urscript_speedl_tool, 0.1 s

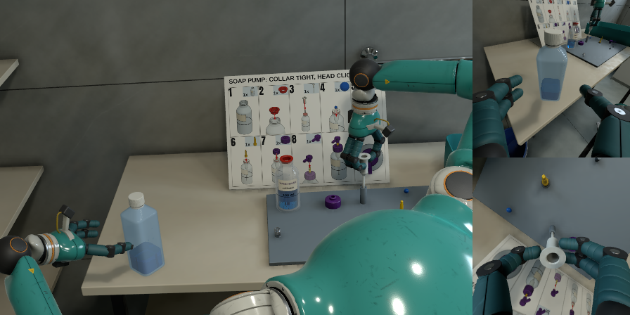R 247 851 1485, 1 100 1, -74 1 -67, 24, tips 0 -22 130, 12 18 130, -12 19 131. L -332 837 1223, 60 37 71, 76 1 -65, 90, tips 0 54 145, 12 -53 147, -12 -53 146. Base. Camera 1768, -4 48 88, 100 7 0

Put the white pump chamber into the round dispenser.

speedl(in_tool([0.000, 0.000, 0.000, 0.00, 0.00, 0.00]), a=5) # right
rq_move(223) # right
set_thumb([0.000, 0.014, 0.004]) # right
set_index([0.000, -0.014, 0.000]) # right
set_middle([0.000, -0.014, 0.000]) # right
speedl(in_tool([0.000, 0.000, 0.000, 0.00, 0.00, 0.00]), a=5) # left
rq_move(71) # left
set_thumb([0.000, 0.000, 0.000]) # left
set_index([0.000, 0.000, 0.000]) # left
set_middle([0.000, 0.000, 0.000]) # left
set_base([0.000, 0.000, 0.00])
